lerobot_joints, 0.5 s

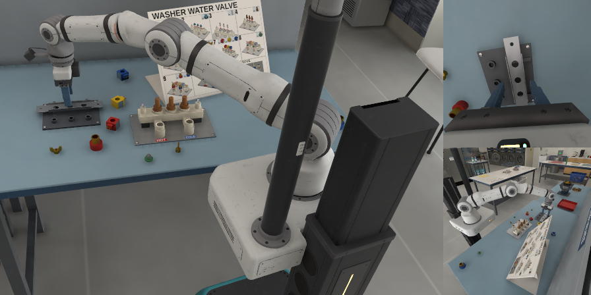R joints -41 70 38 0 73 -38, 627 492 58, -1 -1 -100, 98 -19 -1, 54. Torso joints 526. Base. Camera -607 564 893, 68 -34 -65, -38 -92 9
{"j1.pos": -41.0, "j2.pos": 70.0, "j3.pos": 37.7, "j4.pos": -0.2, "j5.pos": 73.1, "j6.pos": -37.9, "grip.pos": 49, "t1.pos": 525.8, "forward.pos": 0.0, "left.pos": 0.0, "turn_left.pos": 0.0}

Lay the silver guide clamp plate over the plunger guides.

{"j1.pos": -41.0, "j2.pos": 70.3, "j3.pos": 38.2, "j4.pos": 0.0, "j5.pos": 71.6, "j6.pos": -41.4, "grip.pos": 49, "t1.pos": 525.7, "forward.pos": -0.1, "left.pos": 0.0, "turn_left.pos": 0.0}
